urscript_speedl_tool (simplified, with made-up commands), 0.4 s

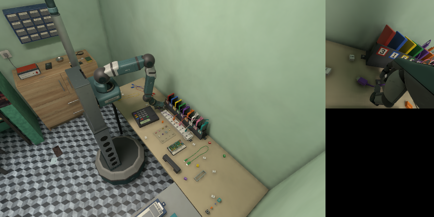R -11 1212 1139, -1 98 17, 100 0 6, 14, tips 18 26 106, 18 67 108, 6 44 75. Base. Camera 1249, 1 73 69, 100 -1 0

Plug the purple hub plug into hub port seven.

speedl(in_tool([0.005, -0.002, 0.000, 0.00, 0.01, -0.01]), a=5)
rq_move(217)
set_thumb([0.000, 0.000, 0.000])
set_index([0.000, 0.000, 0.000])
set_middle([0.000, 0.000, 0.000])
set_base([0.000, 0.000, 0.000])
